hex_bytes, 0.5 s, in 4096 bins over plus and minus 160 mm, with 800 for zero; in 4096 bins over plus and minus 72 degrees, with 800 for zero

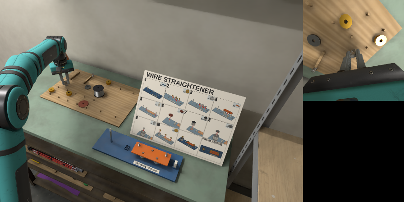R -432 726 936, 0 100 0, -89 0 -45, 16. Camera 763, 4 67 74, 100 -7 0

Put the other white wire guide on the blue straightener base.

985798696800806890ED5
